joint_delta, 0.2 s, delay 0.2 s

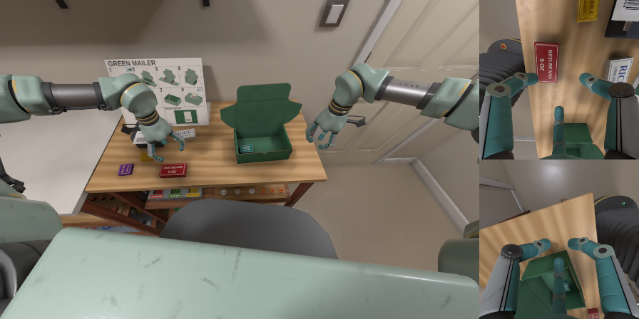R joints 95 42 -106 93 -115 92 61, 530 -253 976, 0 0 -100, -79 61 0, 33, tips 0 -24 146, 21 12 147, -21 12 146. L joints 101 60 -115 115 -117 87 72, 432 316 971, 1 -1 -100, 73 68 0, 74, tips 0 45 147, 39 -23 146, -38 -22 146. Torso joints 435. Base. Head 6 56. Camera 97 8 1457, 54 6 -84, 11 -99 0

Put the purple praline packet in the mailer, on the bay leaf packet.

R500499500499500500499499t500500501i500500500m500501500 L538657469448490532286501t500500500i500500500m500500500 B500500500
